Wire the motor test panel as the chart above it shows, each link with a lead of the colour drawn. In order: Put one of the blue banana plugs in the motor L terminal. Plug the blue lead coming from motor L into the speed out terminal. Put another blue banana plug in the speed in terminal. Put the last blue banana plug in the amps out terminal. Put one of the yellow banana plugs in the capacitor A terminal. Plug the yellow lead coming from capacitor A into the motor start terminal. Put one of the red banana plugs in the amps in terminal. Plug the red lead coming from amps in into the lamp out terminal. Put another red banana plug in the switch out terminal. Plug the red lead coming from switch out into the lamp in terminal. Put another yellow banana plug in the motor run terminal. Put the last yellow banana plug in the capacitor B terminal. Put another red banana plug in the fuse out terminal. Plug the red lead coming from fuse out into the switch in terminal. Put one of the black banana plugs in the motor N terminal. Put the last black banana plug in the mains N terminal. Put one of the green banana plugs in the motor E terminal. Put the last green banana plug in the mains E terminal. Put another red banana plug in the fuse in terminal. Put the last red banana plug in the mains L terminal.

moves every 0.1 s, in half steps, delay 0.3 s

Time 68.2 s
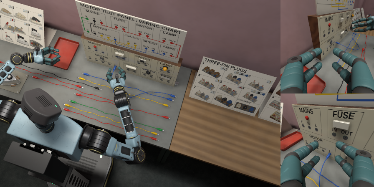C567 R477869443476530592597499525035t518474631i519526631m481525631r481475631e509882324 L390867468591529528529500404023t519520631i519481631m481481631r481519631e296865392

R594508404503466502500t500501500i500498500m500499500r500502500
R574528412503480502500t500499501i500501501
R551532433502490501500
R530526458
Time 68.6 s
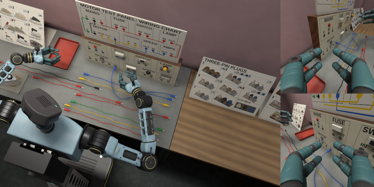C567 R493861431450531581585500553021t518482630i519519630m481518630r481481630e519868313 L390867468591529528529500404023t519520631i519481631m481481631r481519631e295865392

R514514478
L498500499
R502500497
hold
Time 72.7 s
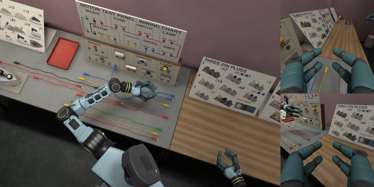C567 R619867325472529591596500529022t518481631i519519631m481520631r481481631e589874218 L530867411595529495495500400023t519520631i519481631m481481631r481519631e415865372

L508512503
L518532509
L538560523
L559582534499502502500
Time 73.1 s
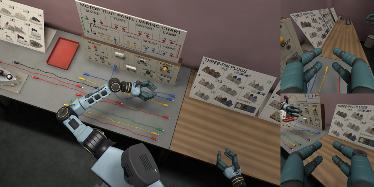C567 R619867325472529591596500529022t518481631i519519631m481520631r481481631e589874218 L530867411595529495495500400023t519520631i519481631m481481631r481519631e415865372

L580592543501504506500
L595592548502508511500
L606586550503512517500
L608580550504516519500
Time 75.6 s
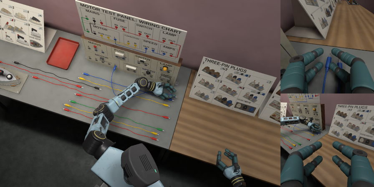C567 R619867325472529591596500529022t518481631i519519631m481520631r481481631e589874218 L563911427589543486485500401017t519517631i519484631m481482632r481512629e461879381

Lt500495500i500504500m500505500
Lt500495500i500504500m500501500
Lt500495500i500505500
Lt500498498i500504498m500507497r500499500
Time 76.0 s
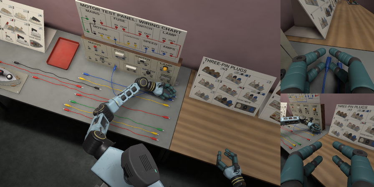C567 R619867325472529591596500529022t518481631i519519631m481520631r481481631e589874218 L563911427589543486485499401006t519511631i519489631m481488631r481511629e461879381

Lt500499499m500507498
Lt500501499i500500499m500504499r500499501
Lt500502501i500498501m500501500r500499502
Lt500502501i500497501
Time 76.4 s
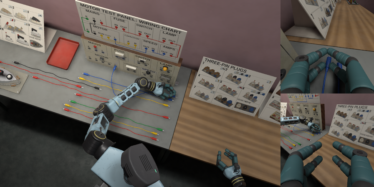C567 R619867325472529591596500529022t518481631i519519631m481520631r481481631e589874218 L563911427589543486485499401000t519507631i519493631m481489631r481511629e461879381

Lr500499502
Lt500501500
Lm500503499
Lr500499501
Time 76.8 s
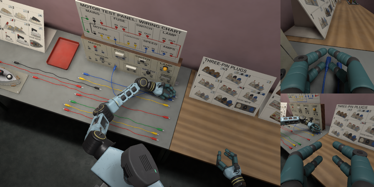C567 R619867325472529591596500529022t518481631i519519631m481520631r481481631e589874218 L563911427589543486485499401001t519509631i519492631m481488632r481510630e461879381

L498508499m500504498
L498502499500500500500
L497500501t500512500i500488500m500492498r500513501
Lt500517500i500484500m500485498r500520500
Lt500515500m500483498r500523500
Lm500490500r500519499
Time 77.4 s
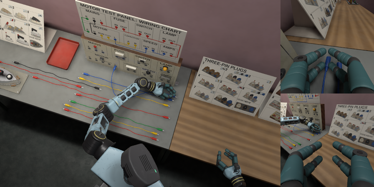C567 R619867325472529591596500529022t518481631i519519631m481520631r481481631e589874218 L563911427589543486485499401003t519509631i519490631m481488632r481510631e461879381

Lr500514499
Lm500500501r500511499
L497500498
L498490499i500499500r500500501
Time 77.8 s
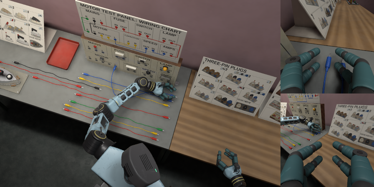C567 R619867325472529591596500529022t518481631i519519631m481520631r481481631e589874218 L563911428589543486485499401034t519525631i519476631m481474630r481526631e461879381

L498482499r500497501
L498472499r500493501
L498468499r500492500
L498468499
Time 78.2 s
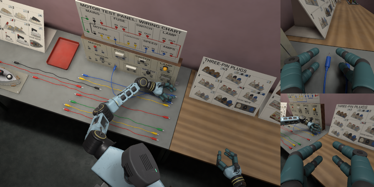C567 R619867325472529591596500529022t518481631i519519631m481520631r481481631e589874218 L563911427589543486485499401036t519526631i519474631m481473631r481535630e460879381

L498474499
hold
hold
hold
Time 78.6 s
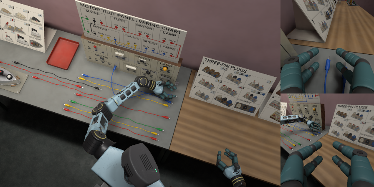C567 R619867325472529591596500529022t518481631i519519631m481520631r481481631e589874218 L563906427589543486485499401036t519526631i519474631m481474631r481528631e459878382

L498498499t500495500i500506500m500504500r500495500
hold
Lt500495500m500504500
Lt500497500i500503500m500504500r500496500
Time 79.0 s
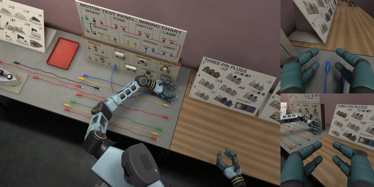C567 R619867325472529591596500529022t518481631i519519631m481520631r481481631e589874218 L563905427589543486485499401036t519526631i519474631m481474631r481527631e459877382

Lt500496499i500506498m500505499r500495499
Lt500490497i500515495m500514496r500486496
Lt500499500i500501500m500501500r500499500
Lt500502501i500497501m500499501r500502501
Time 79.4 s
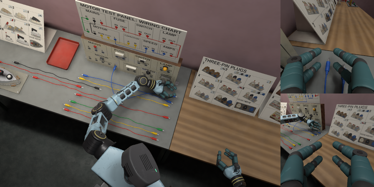C567 R619867325472529591596500529022t518481631i519519631m481520631r481481631e589874218 L563904427589543486485499401025t519520631i519480631m481478631r481521631e459877382

hold
hold
hold
L499510497500496500500t500497499i500504499m500503499r500497499
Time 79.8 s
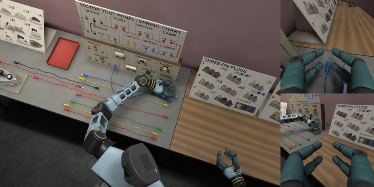C567 R619867325472529591596500529022t518481631i519519631m481520631r481481631e589874218 L563904427589543486485499401018t519518631i519484630m481482630r481517630e459877382

L502522497501492498500t500491497i500512496m500511496r500488496
L502534497501488498500t500496499i500505499m500505499r500495499
L502538497501490498500t500491497i500512495m500513495r500487495
L501534498t500504501i500494502m500495502r500505502
L501524498
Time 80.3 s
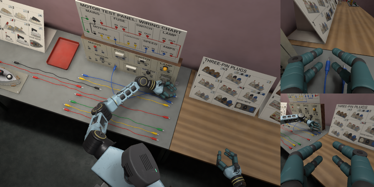C567 R619867325472529591596500529022t518481631i519519631m481520631r481481631e589874218 L564906427590543488487499401016t519516630i519485630m481484630r481516630e458878381

L499514497500498500500t500506502
Lm500494502r500506502
Lm500498501r500502501
Lt500496501i500504501m500503501r500497501
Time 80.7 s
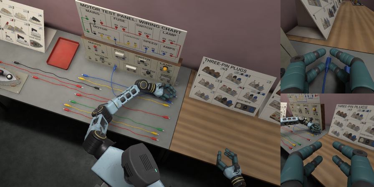C567 R619867325472529591596500529022t518481631i519519631m481520631r481481631e589874218 L564912427590542492491500400011t519514630i519487629m481487629r481513629e459880379

Lm500504500r500496500
Lt500495500m500505500r500495500
Lt500494500i500506500m500506500r500494500
Lt500494500i500506500m500506500
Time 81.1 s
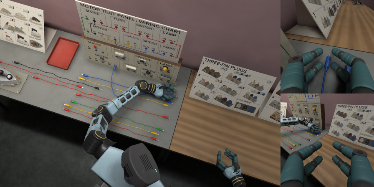C567 R619867325472529591596500529022t518481631i519519631m481520631r481481631e589874218 L564913427590542493492500400017t519516631i519483631m481483631r481517631e459881379

Lt500495500i500506500m500501500r500499500
Lt500495500i500506500
Lt500497498i500505497m500508497r500492497
Lt500494496i500510494m500515494r500486494
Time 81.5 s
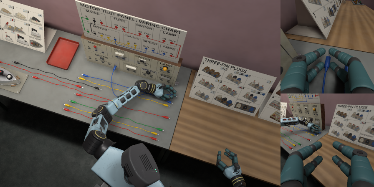C567 R619867325472529591596500529022t518481631i519519631m481520631r481481631e589874218 L564913427590542493492500400004t519510631i519490631m481486632r481513632e459881379

Lt500496497i500507496m500512496r500489496
Lt500501500i500501499m500507498r500494498
Lt500503501i500497501m500503500r500498500
Lt500503501i500497501
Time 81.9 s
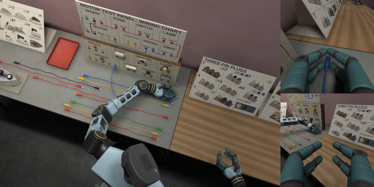C567 R619867325472529591596500529022t518481631i519519631m481520631r481481631e589874218 L564913427590542493492500400000t519506630i519494631m481487632r481512631e459881379

Lm500504499r500497499
Lr500496499
Li500499500m500505498r500495498
L498498499m500506498
L497486498r500494498
L493468496498498499500m500507498e480490508
L484442487497488498500r500493498
L472424477492478497500m500508497
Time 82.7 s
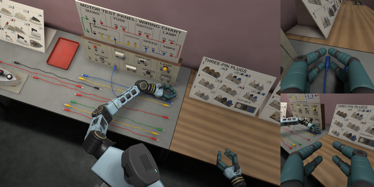C567 R619867325472529591596500529022t518481631i519519631m481520631r481481631e589874218 L564912427590542493492500400002t519509631i519491631m481487632r481513632e459881379

L462422467491466496500r500492497
L453428462489460495500m500508497r500491497
L447440460488458492500m500509497
L443448463488456490500r500490496
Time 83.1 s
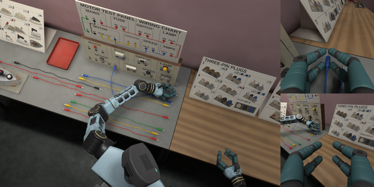C567 R619867325472529591596500529022t518481631i519519631m481520631r481481631e588874218 L562905426591542498498498400003t519509631i519491631m481488632r481513632e452879380

L441458466486454488500m500510496
L438464474489452488500r500489496
L436474482489452488500r500489495
L432482491490450486500m500511496r500488495
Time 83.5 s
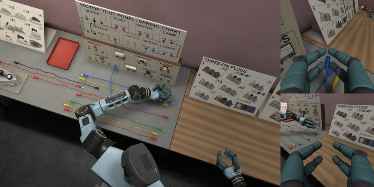C567 R619867325472529591596500529022t518481631i519519631m481520631r481481631e589874218 L555895420590540515520492402003t519509631i519491631m481488632r481513632e435877377

L430490502490448486500
L430498509492446487500m500511495r500487495
L429506518492446487500m500512495
L430514523494446487500r500486494
